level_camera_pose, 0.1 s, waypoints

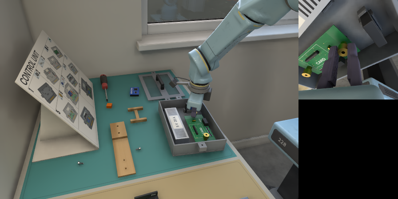R 166 448 587, 0 100 0, 34 0 94, 15. Base. Camera 495, 0 57 82, 100 -1 0
R542612397500600500534500594015 B500500500

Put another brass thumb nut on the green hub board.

R542612398500600500531499595026
